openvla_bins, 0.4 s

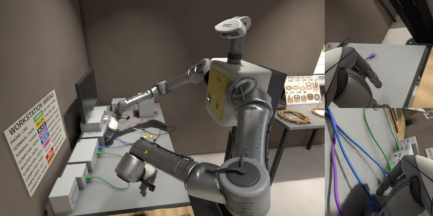R -382 211 1286, -54 81 24, 15 37 -92, 20, tips 14 26 134, 16 77 135, 7 47 75, -11 45 67. L -61 340 771, -9 88 46, -46 37 -81, 19, tips 15 -26 134, 16 -75 135, 7 -47 80, -11 -43 71. Base. Camera 776, 1 -91 -42

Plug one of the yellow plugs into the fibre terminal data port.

129 127 128 128 128 128 47 128 129 128 128 127 128 127 128 129 128 128 129 128 128 128 128 128 128 46 128 128 128 128 128 128 128 128 128 128 128 128 128 128 128
